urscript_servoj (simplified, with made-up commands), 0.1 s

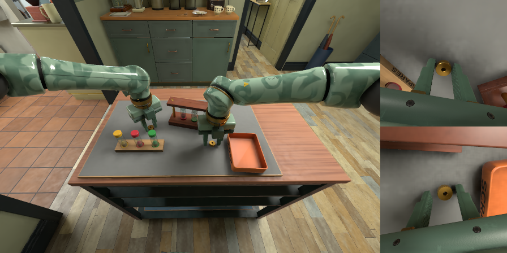R joints 113 17 -111 95 -108 84 -136, 513 -50 813, 0 0 -100, 13 -99 0, 39. L joints 115 33 -118 89 123 -81 118, 575 198 808, 0 0 -100, 69 -72 0, 28. Torso joints 204. Camera 207 6 1234, 66 5 -75, 8 -100 0
right: servoj([1.9681, 0.2976, -1.9397, 1.6581, -1.8821, 1.4651, -2.3796])
right: rq_move(165)
left: servoj([2.0084, 0.5797, -2.0544, 1.5458, 2.1515, -1.4189, 2.0667])
left: rq_move(190)
set_torso([0.204])

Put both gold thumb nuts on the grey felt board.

right: servoj([1.9621, 0.2966, -1.9420, 1.6564, -1.8856, 1.4602, -2.3770])
left: servoj([2.0000, 0.5769, -2.0545, 1.5422, 2.1443, -1.4125, 2.0657])
left: rq_move(166)
